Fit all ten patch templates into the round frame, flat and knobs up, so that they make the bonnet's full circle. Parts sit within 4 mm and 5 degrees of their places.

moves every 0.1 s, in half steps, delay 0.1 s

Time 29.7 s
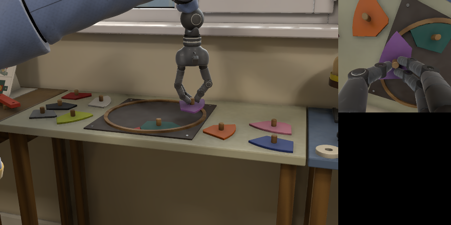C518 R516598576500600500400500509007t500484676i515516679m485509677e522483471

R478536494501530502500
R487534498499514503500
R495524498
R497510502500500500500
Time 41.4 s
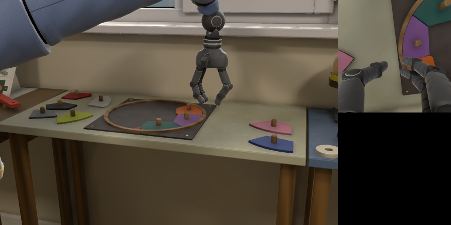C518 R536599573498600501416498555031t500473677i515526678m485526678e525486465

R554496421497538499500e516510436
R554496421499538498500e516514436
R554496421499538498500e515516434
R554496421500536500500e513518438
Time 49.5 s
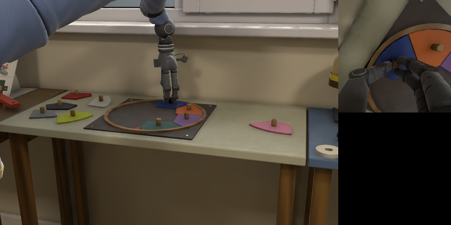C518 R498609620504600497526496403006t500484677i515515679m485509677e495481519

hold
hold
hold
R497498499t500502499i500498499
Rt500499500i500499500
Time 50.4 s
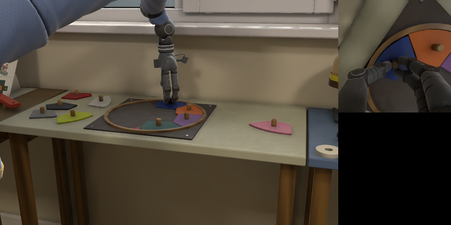C518 R498609620504600497526496403011t500481677i515517679m485510677e495482519

R497476499t500492500i500508500m500514501
R499458498i500506499
R510448490m500506500
R524452477501498502500m500503500
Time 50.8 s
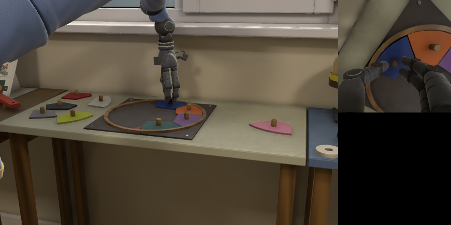C518 R498604619504600497526496403029t500473677i515525678m485524678e495478517

R550468458501496502500
R573484442501496502500e549512445
R584494434501496502500e556522436
R587498430500494500500
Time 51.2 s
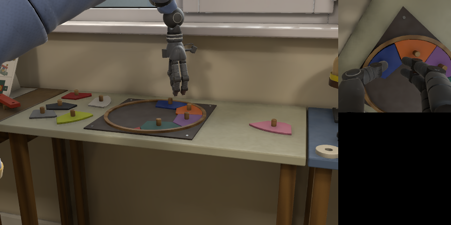C518 R510599610503600498528497404031t500472677i515526678m485526678e504477505

R587496430500494500500
R582494430500494500500
R584498429500494500500e540518441
R585498431500494500500e543530441
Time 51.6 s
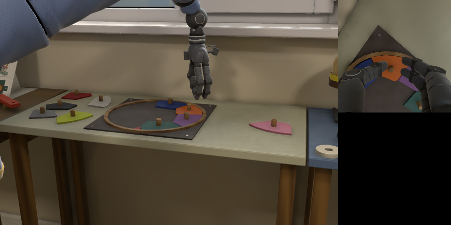C518 R528599595502600499533498405031t500472677i515526678m485526678e512478491

R587498430500494500500
R587498430500494500500
R587496430500494500500
R585496431500494500500
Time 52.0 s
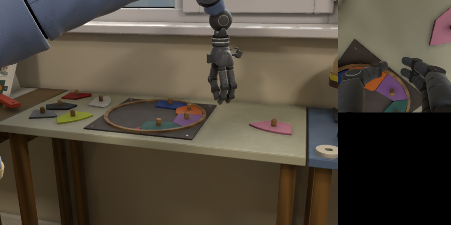C518 R548599581501600499537499407031t500472677i515526678m485526678e519481478

R585496431500494500500
R585496431500494500500
R585496431e520526463
R578496435500496500500e521532468
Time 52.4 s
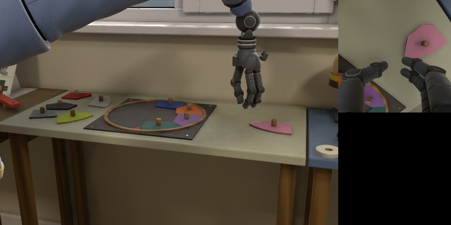C518 R566599566500600500541500409031t500472677i515526678m485526678e523483468

R569498443500496500500
R553500456499496498500
R533504472499496498500
R513508486
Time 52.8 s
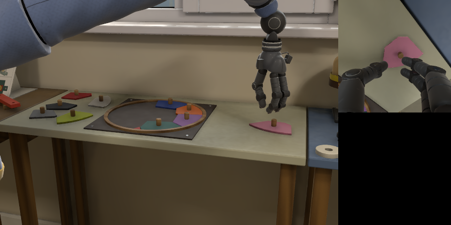C518 R580599556500600500543500410031t500472677i515526678m485526678e526486463

R503506494500500500500
hold
hold
hold
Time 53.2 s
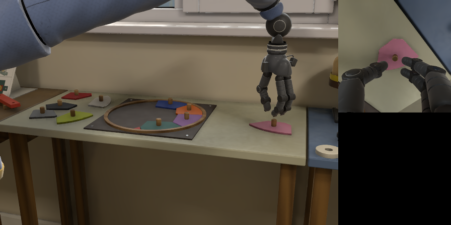C518 R581601554500600500544500410031t500472677i515526678m485526678e526487462

hold
hold
R496496500
hold
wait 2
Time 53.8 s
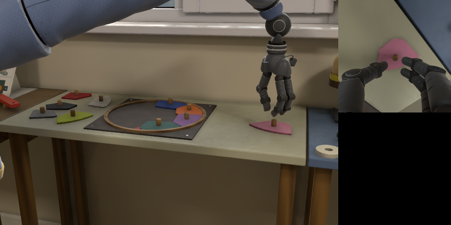C518 R581601555500600500544500410031t500472677i515526678m485526678e526486462

R498510501t500506500i500495500m500494500
R499524503
R499534503t500506500i500495500m500494500
R498532501t500506500i500495500m500494500
R496526498t500506500i500495500m500494500
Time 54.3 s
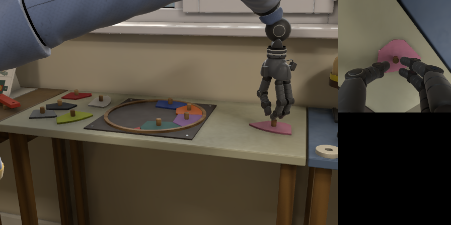C518 R582607555500600500544500410019t500479677i515521678m485520678e527490464

R496516498t500506500i500495500m500494500e509530504
R497508499t500506500i500495500m500494500e509530504
R497504499t500500499i500500499m500494500e507528505
Ri500501500m500494500e504520507
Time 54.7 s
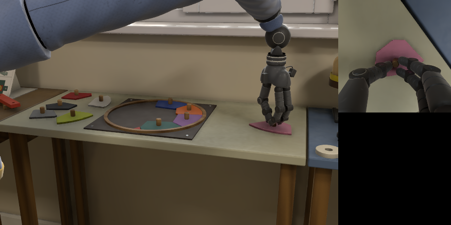C518 R582610555500600500544500410008t500485677i515517678m485513679e528494463

Rt500503499i500498499m500499499
Rt500506499i500495500m500499499
Ri500495499
hold
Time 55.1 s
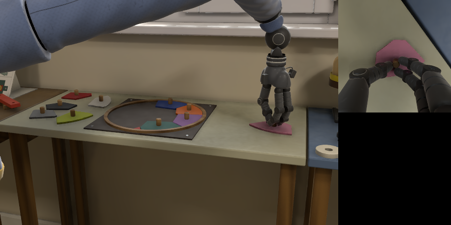C518 R582611555500600500544500410006t500486677i515518679m485509678e528495462

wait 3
R497498499
hold
hold
R497478499
R496456500
R490436503500504500500
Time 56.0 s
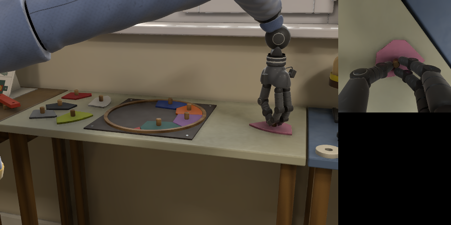C518 R582608555500600500544500410005t500486677i515518679m485509678e528493462

R478434510500510500500
R454448524500522500500
R430466539500534500500
R414484551498544501500
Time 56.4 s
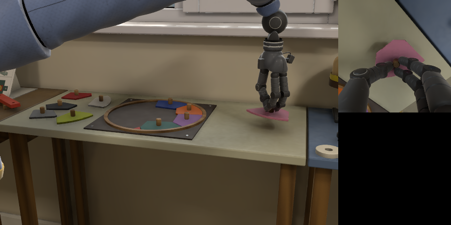C518 R575597558500600501533501406005t500486677i515518679m485509678e527488462

R405494556498548501500
R402498558501550502500e490494535
R403496555501550502500e485482538
R402494554501550502500e487492542
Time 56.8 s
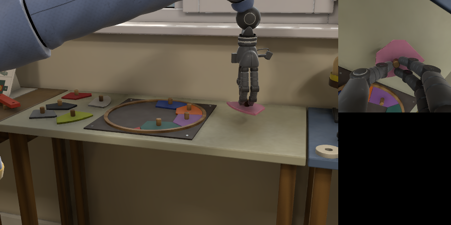C518 R556596570500600500498500400005t500486677i515518679m485509678e524486468

R403498555501550502500e490506543
R403500555501550502500e482492549
R402496558500550500500e479490553
R401494556500550500500e482502554
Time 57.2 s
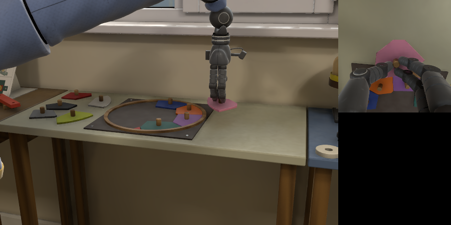C518 R536596581500600500463500407005t500486677i515518679m485509678e521484477

R403498555501550502500e480502555
R404498554501550502500e473490557
R403494555501550502500e474494559
R403496555501550502500e475506560
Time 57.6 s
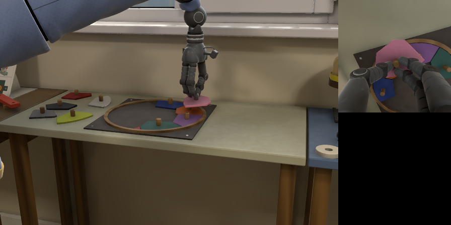C518 R516596593501600500432500426005t500486677i515518679m485509678e515482489

R403498555501550502500e467494563
R403498555501550502500e463494565
R401494556501552502500e466506565
R401498556501552502500e461504568
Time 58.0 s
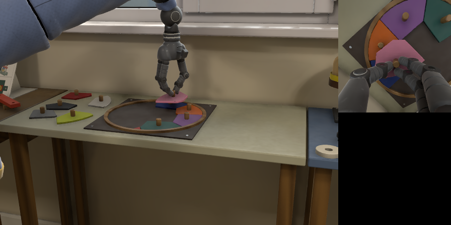C518 R496596605500600500410500456005t500486677i515518679m485509678e508481502

R404498554500550500500e453494568
R411502550500544500500e459504562
R423510543501538502500e471522553
R448526530501528502500
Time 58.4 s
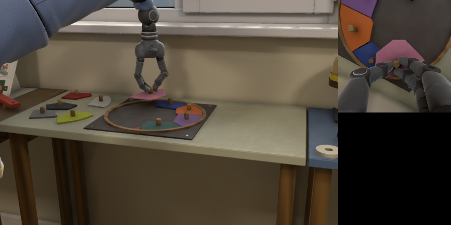C518 R477597616501600500401501489005t500486677i515518679m485509678e499481514

R469538515501516502500
R487536505500506500500
R494524501
R496510500
